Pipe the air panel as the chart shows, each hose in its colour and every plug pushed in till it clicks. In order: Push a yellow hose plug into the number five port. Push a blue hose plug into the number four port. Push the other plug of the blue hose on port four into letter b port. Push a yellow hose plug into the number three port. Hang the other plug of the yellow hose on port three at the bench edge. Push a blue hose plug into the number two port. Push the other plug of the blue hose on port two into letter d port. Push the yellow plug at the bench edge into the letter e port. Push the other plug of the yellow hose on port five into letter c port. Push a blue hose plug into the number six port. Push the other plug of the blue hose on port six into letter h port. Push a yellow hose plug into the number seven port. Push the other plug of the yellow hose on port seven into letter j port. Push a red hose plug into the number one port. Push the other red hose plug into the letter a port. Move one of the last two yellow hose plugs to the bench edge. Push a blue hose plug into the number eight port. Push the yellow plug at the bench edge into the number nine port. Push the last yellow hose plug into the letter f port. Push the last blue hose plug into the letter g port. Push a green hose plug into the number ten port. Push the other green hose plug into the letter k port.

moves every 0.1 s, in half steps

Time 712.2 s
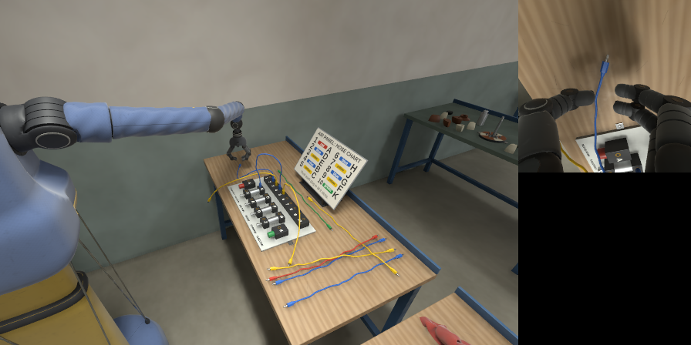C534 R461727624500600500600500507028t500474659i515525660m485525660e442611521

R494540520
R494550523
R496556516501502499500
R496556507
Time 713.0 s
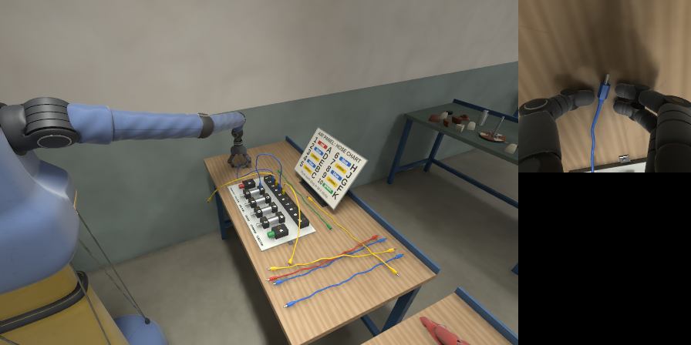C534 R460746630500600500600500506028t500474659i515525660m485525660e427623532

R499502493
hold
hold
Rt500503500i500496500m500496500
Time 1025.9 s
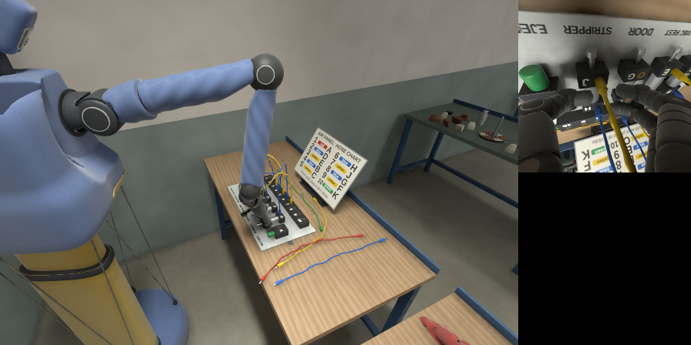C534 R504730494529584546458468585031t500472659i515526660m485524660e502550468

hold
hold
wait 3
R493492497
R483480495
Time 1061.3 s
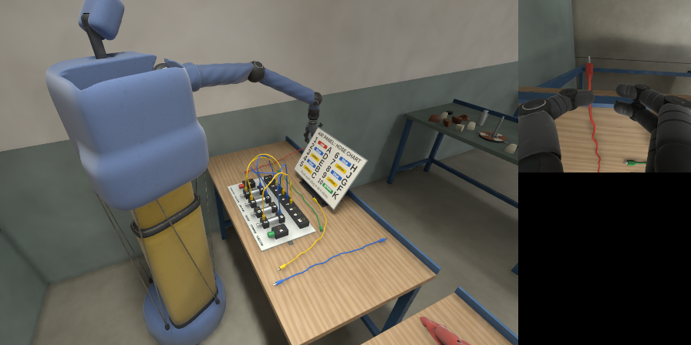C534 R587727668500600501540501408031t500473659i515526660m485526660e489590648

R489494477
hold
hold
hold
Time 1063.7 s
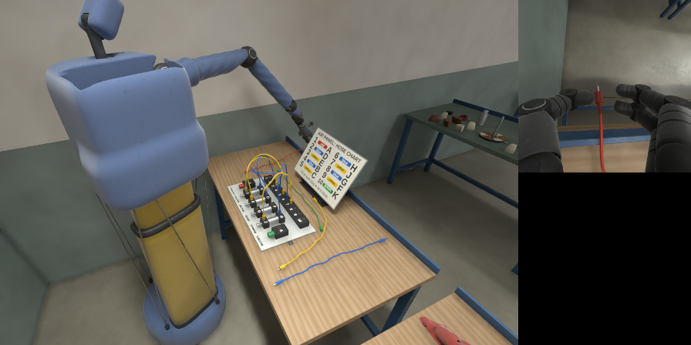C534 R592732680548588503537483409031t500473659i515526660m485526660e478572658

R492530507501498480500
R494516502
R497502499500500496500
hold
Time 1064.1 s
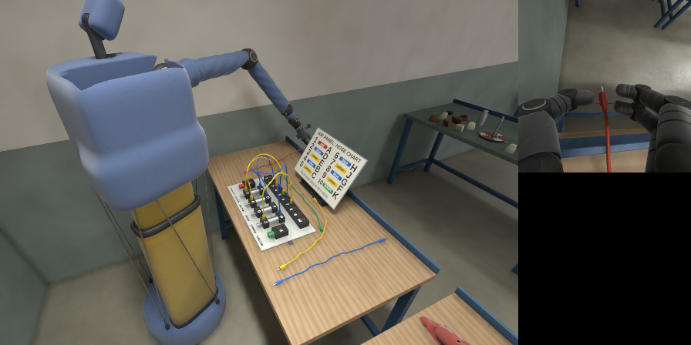C534 R591737681555583504537480409031t500473659i515526660m485526660e478575658

hold
hold
hold
R501500497
hold
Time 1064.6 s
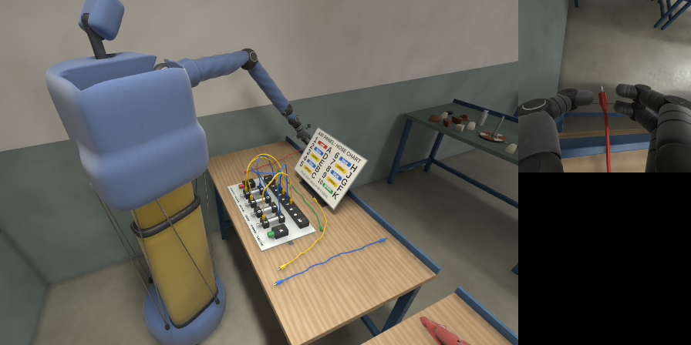C534 R591737681555583504537480409031t500473659i515526660m485526660e479575658

R501498497
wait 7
R497496499
hold
hold
hold
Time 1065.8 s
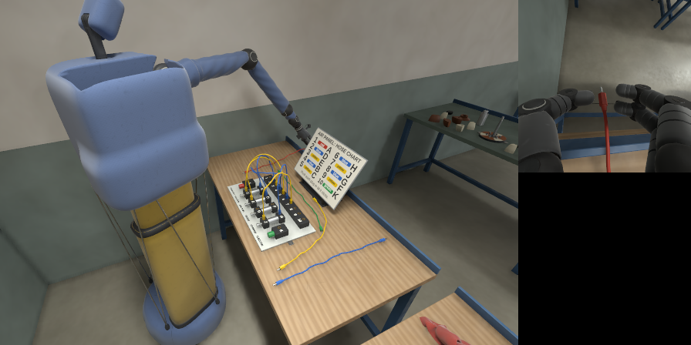C534 R591737681555583504537480409031t500473659i515526660m485526660e479576658

R497508497
R491518495
R490526491501498502500
R489522494
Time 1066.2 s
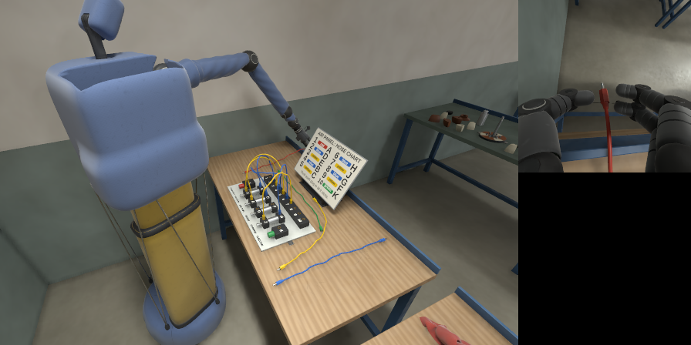C534 R590741680555584504537480409031t500473659i515526660m485526660e480578657

R491518493
R493512494500498500500
R496506495
hold
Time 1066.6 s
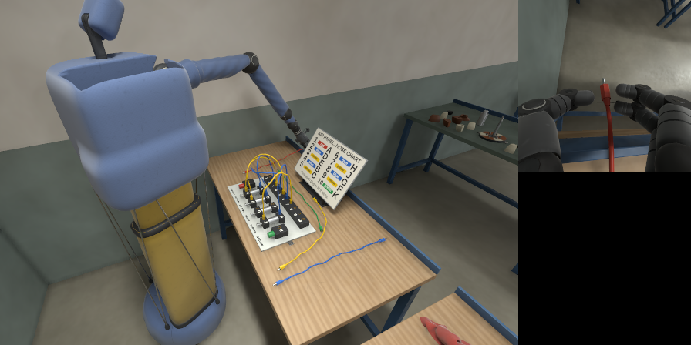C534 R589744680554584505538480410031t500473659i515526660m485526660e480580656

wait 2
Rt500506500i500495500m500495500
hold
Rt500505500i500495500m500495500
Rt500503500i500495500m500495500
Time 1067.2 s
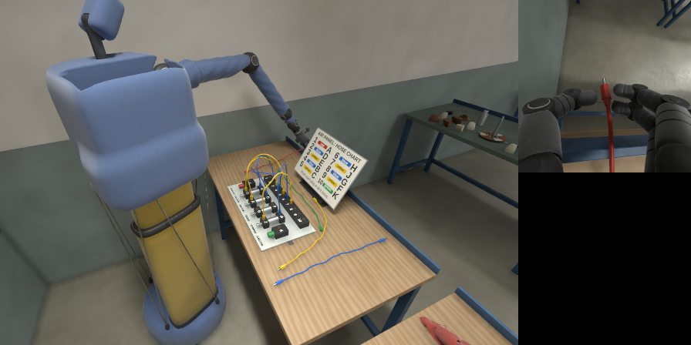C534 R589744680554584505538480410021t500478659i515522660m485522660e480580656

Rt500502500i500495500m500495500
Rt500503500i500495500m500495500
Rt500503500i500495500m500495500
Rt500504500i500495500m500495500
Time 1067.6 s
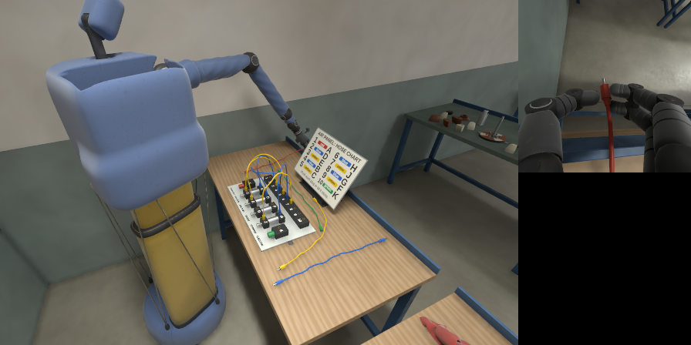C534 R589744680554584505538480410012t500481659i515516660m485516660e480580656

Rt500504500
Rt500504500
Rt500506495i500494496m500495497
Rt500512491i500488493m500490494
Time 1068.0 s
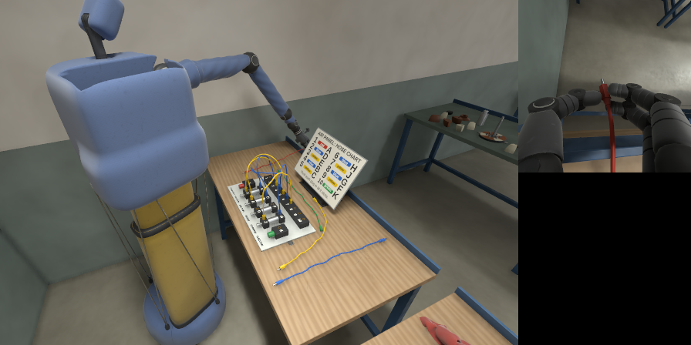C534 R589744680554584505538480410006t500485659i515514661m485512659e480580656

Rt500513490i500486491m500489493
Rt500511493i500487493m500495497
Rt500511494i500487494m500497500
Rt500509495i500488495m500499501
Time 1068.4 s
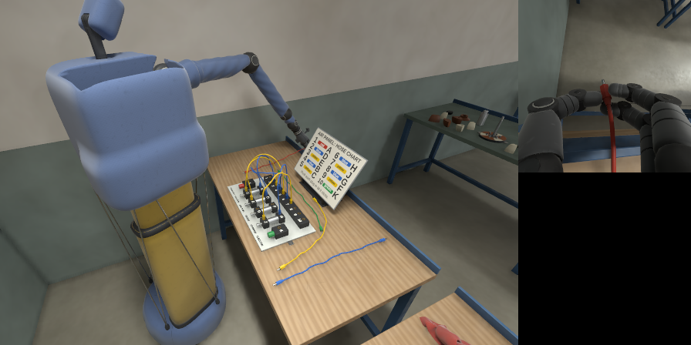C534 R589744680554584505538480410001t500486658i515515661m485504655e480580656

Rt500508496i500489495m500500501
Rt500506497i500490496m500501501
Rt500504498i500492497m500502502
Rt500503498m500503502
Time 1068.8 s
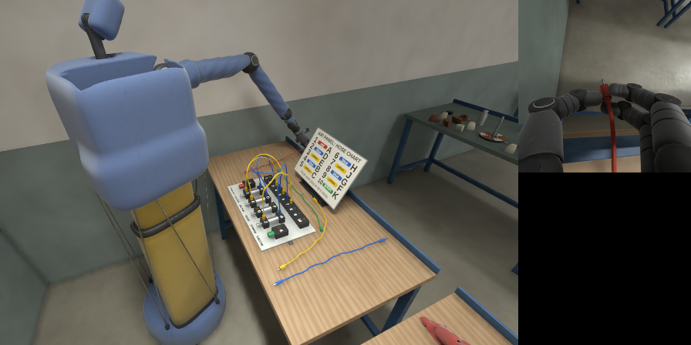C534 R589744680554584505538480410002t500486658i515515661m485505657e480580656

Rt500503499i500493498m500503502
Rt500502499i500494498
Rm500502501
Rt500502499m500502501
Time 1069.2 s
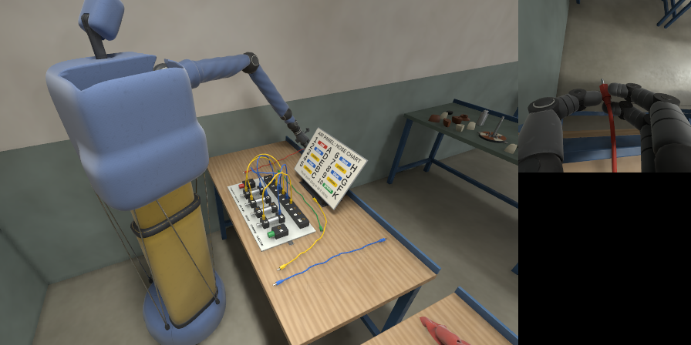C534 R589744680554584505538480410003t500485659i515514662m485507659e480580656

Ri500495498
hold
Rt500502499i500496498
R499486498
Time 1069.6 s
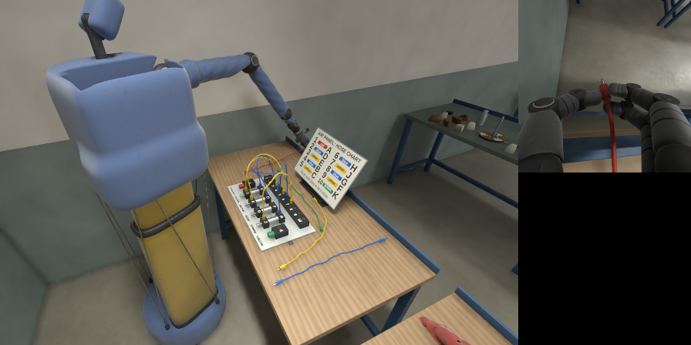C534 R589744680554584505538480410004t500485659i515514662m485508659e480580656

R501470497498500501500
R502448499496498501500
R499426498495498504500t500501499
R494406496491496506500
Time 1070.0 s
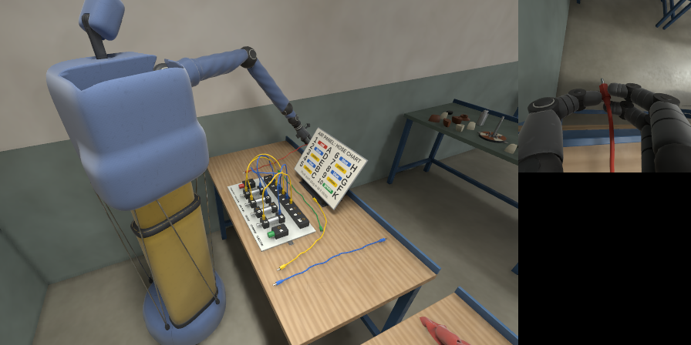C534 R589733680553585503540479411004t500484659i515513662m485509660e477573659

R487390488488494507500
R475382480486492508500
R465384471483492511500
R455390462481490512500
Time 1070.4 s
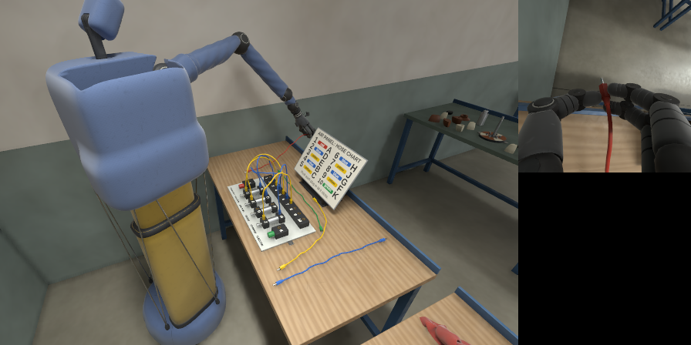C534 R584710675548588498546472416004t500484659i515513661m485509660e467554664

R445400455481490512500i500497499
R438410447480490514500
R437418439480488514500
R432426432479488517500
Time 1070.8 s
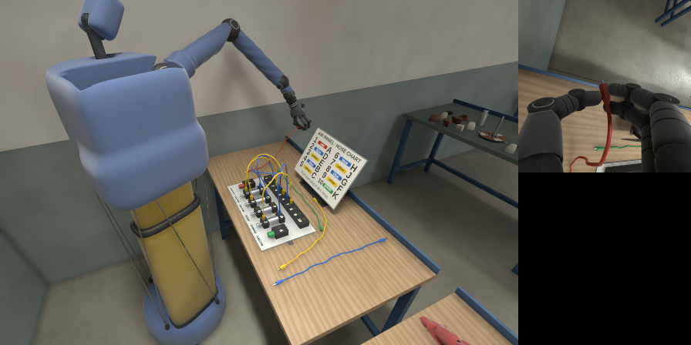C534 R573694666542590491555467423004t500484659i515513662m485509660e455538668

R430436427479488517500
R427444424479488517500
R425452420479486517500
R423460419480486519500
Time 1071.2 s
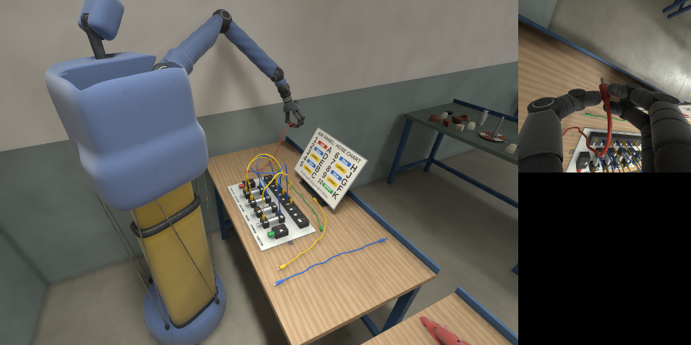C534 R555681649533592481567463436004t500484659i515513662m485509660e444527669

R422468417480488519500e466488511
R419476416480488519500e470494512
R418486419480486521500
R417500417480486521500
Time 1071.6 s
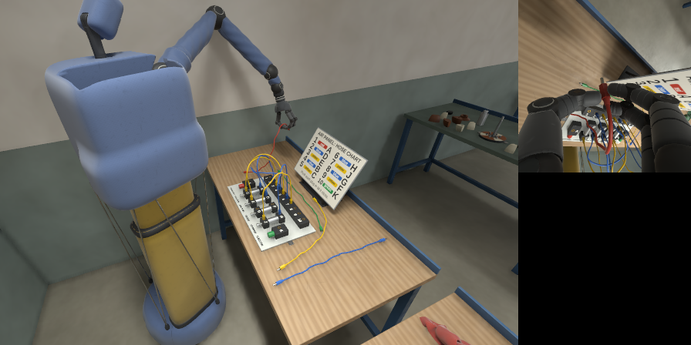C534 R538677632524593472578465448004t500484659i515513662m485509660e436523671

R420516413480488521500
R428534412482488520500
R437550411482488520500
R447560411484488519500
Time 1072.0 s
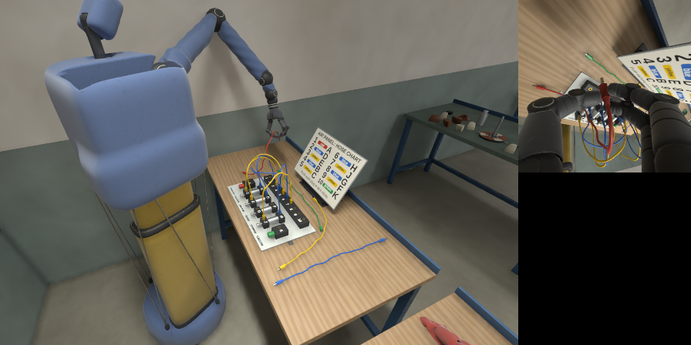C534 R525684617516592464585469458004t500484659i515513662m485509660e436526673

R456564410486488519500e542564507
R462570410488490518500e551570503
R466572410488490518500e558570499
R470578415489490515500e565570491
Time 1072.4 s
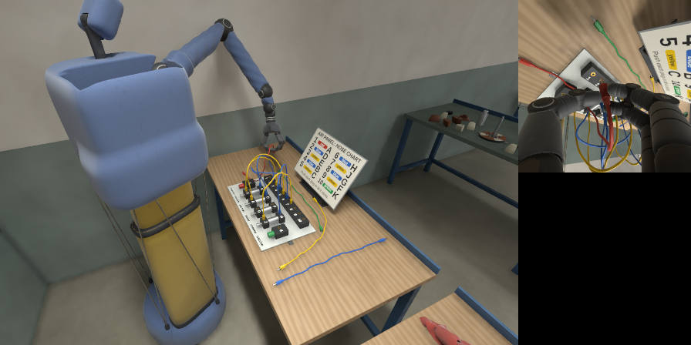C534 R516700597507589455592478469004t500484659i515513662m485509660e445538673

R474584420491490514500
R479584431492492512500
R485576446493494509500
R489564468
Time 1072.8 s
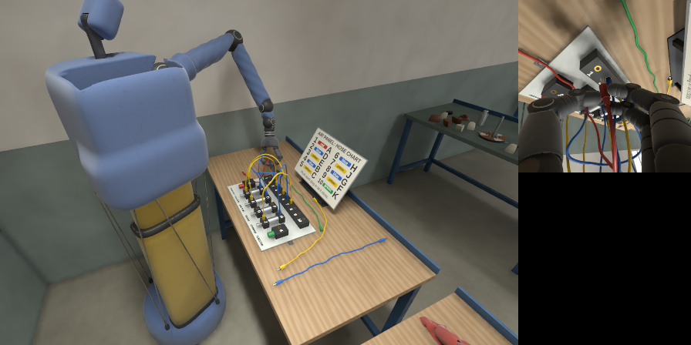C534 R512718584502587451595484475005t500484659i515513662m485509660e458552670

R493546483499498503500
R496528491
R499510496500500500500
hold
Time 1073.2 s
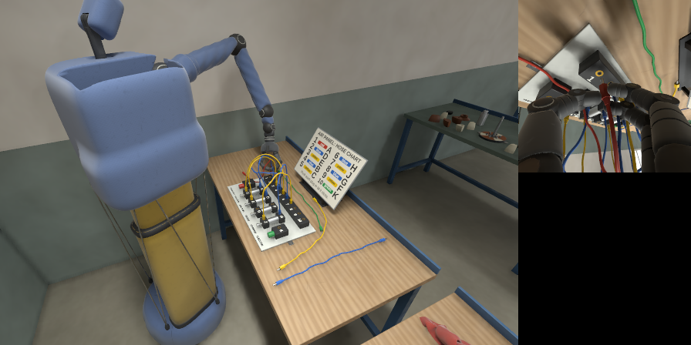C534 R512723583501587450596484475005t500484659i515513662m485509660e462557668

hold
R499498498
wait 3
R493510499489500494500
R489520500479500491500
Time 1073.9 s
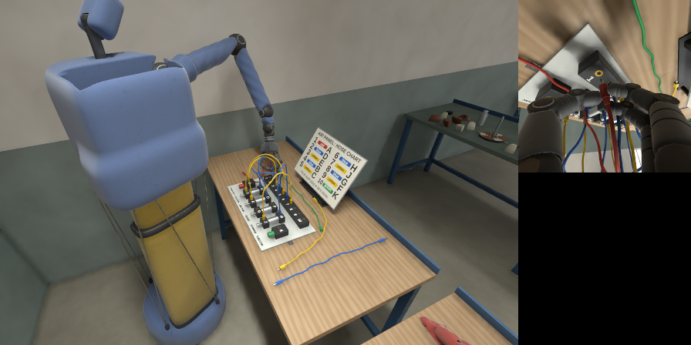C534 R512723582502586450596484475005t500484659i515513662m485509660e462557668

R492516501484500491500
hold
hold
hold
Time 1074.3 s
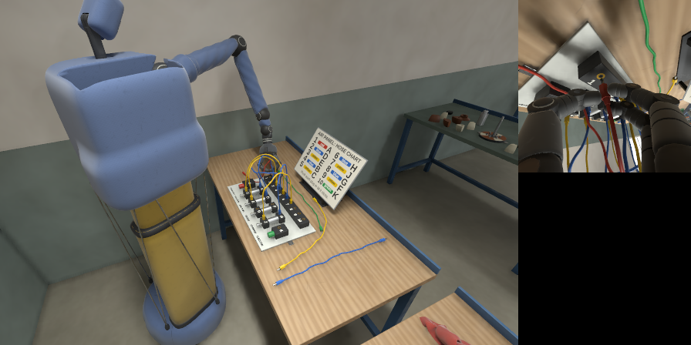C534 R510726583505581442595477477005t500484659i515513662m485509660e463559668

R499498498
hold
hold
hold
R498502501498500501500
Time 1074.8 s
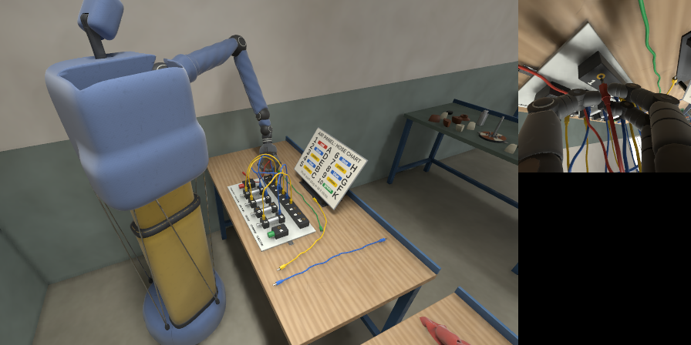C534 R510726583506581442595477477005t500484659i515513662m485509660e463559668

R499504503
R499506498498500501500
R500506494
R499506492
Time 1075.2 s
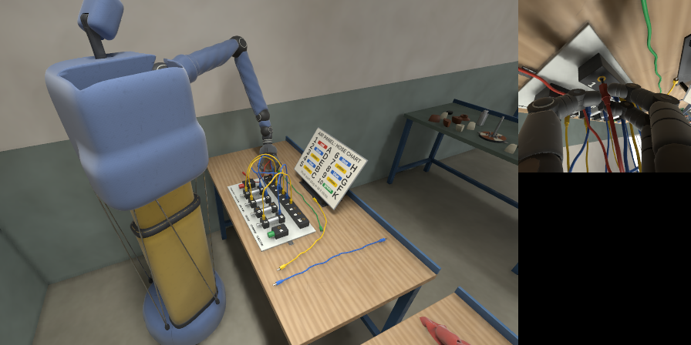C534 R510728583505581441595477477005t500484659i515513662m485509660e464560668

R498504494
R498504494
R499504498
hold
